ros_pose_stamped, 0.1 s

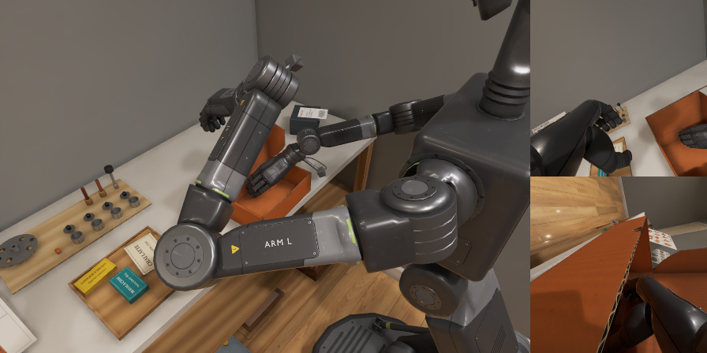R 558 -38 838, 60 4 -80, -5 100 1, 88, tips 15 -5 125, 21 99 125, 4 98 125, -12 99 122, -27 98 106. L 444 169 1216, 25 -13 -96, -97 -9 -24, 49, tips 15 -15 124, 21 -79 125, 4 -79 125, -12 -79 122, -28 -81 109. Base. Camera -68 613 1639, 53 -56 -64, -75 -66 -5
right_pose: {position: {x: 0.5577, y: -0.0381, z: 0.8383}, orientation: {x: -0.023, y: 0.947, z: 0.012, w: 0.319}}
right_gripper: {position: 0.0884}
right_thumb: {thumb_x: 0.0149, thumb_y: -0.0049, thumb_z: 0.1247}
right_index: {index_x: 0.0206, index_y: 0.0985, index_z: 0.1253}
right_middle: {middle_x: 0.0038, middle_y: 0.0984, middle_z: 0.1255}
right_ring: {ring_x: -0.0123, ring_y: 0.0991, ring_z: 0.1216}
right_little: {little_x: -0.0271, little_y: 0.0980, little_z: 0.1056}
left_pose: {position: {x: 0.4443, y: 0.1687, z: 1.2160}, orientation: {x: -0.725, y: 0.674, z: -0.136, w: 0.037}}
left_gripper: {position: 0.0486}
left_thumb: {thumb_x: 0.0145, thumb_y: -0.0152, thumb_z: 0.1242}
left_index: {index_x: 0.0211, index_y: -0.0787, index_z: 0.1253}
left_middle: {middle_x: 0.0042, middle_y: -0.0790, middle_z: 0.1252}
left_ring: {ring_x: -0.0124, ring_y: -0.0794, ring_z: 0.1220}
left_little: {little_x: -0.0275, little_y: -0.0814, little_z: 0.1089}
base: {forward: 0.0000, left: 0.0000, turn_left: 0.000}

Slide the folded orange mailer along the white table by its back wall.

right_pose: {position: {x: 0.5835, y: -0.0381, z: 0.8373}, orientation: {x: -0.023, y: 0.948, z: 0.010, w: 0.318}}
right_gripper: {position: 0.0883}
right_thumb: {thumb_x: 0.0148, thumb_y: -0.0044, thumb_z: 0.1248}
right_index: {index_x: 0.0210, index_y: 0.0980, index_z: 0.1255}
right_middle: {middle_x: 0.0038, middle_y: 0.0982, middle_z: 0.1255}
right_ring: {ring_x: -0.0125, ring_y: 0.0990, ring_z: 0.1216}
right_little: {little_x: -0.0278, little_y: 0.0990, little_z: 0.1049}
left_pose: {position: {x: 0.4344, y: 0.2193, z: 1.1984}, orientation: {x: -0.738, y: 0.666, z: -0.114, w: -0.001}}
left_gripper: {position: 0.0550}
left_thumb: {thumb_x: 0.0145, thumb_y: -0.0118, thumb_z: 0.1242}
left_index: {index_x: 0.0210, index_y: -0.0820, index_z: 0.1253}
left_middle: {middle_x: 0.0042, middle_y: -0.0823, middle_z: 0.1252}
left_ring: {ring_x: -0.0124, ring_y: -0.0827, ring_z: 0.1220}
left_little: {little_x: -0.0275, little_y: -0.0838, little_z: 0.1089}
base: {forward: 0.0000, left: 0.0001, turn_left: 0.000}
